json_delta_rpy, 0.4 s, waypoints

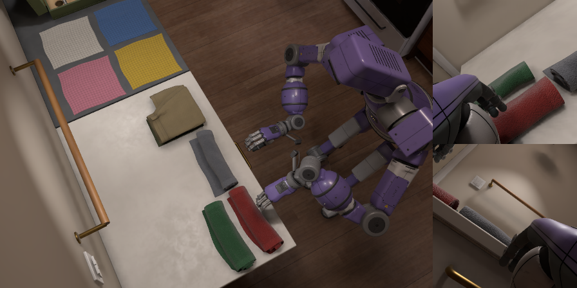R 460 -175 749, 84 0 -55, 55 0 84, 35, tips 15 23 124, 21 73 125, 4 74 125, -12 73 122. L 543 82 893, 7 -4 -100, -100 0 -7, 80, tips 15 1 124, 21 -94 126, 4 -94 125, -13 -95 122. Base. Camera 955 455 2415, -20 -39 -90, -89 46 0

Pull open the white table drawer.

{"right": {"position": {"x": 47.4, "y": 6.0, "z": -34.7}, "rotation": {"roll": -0.3, "pitch": -5.0, "yaw": 0.0}, "grip": 0.34, "thumb": {"thumb_x": -0.2, "thumb_y": -1.2, "thumb_z": 0.5}, "index": {"index_x": 0.0, "index_y": -2.0, "index_z": 0.0}, "middle": {"middle_x": 0.0, "middle_y": -3.8, "middle_z": -0.3}, "ring": {"ring_x": 0.0, "ring_y": -0.4, "ring_z": 0.0}}, "left": {"position": {"x": 0.1, "y": 0.1, "z": -0.5}, "thumb": {"thumb_x": 0.1, "thumb_y": -0.1, "thumb_z": 0.0}, "index": {"index_x": 0.0, "index_y": -0.3, "index_z": -0.7}, "middle": {"middle_x": 0.1, "middle_y": -0.2, "middle_z": 0.0}, "ring": {"ring_x": 0.1, "ring_y": 0.2, "ring_z": -0.1}}, "base": {"forward": 0.1, "left": -0.3, "turn_left": 0.0}}
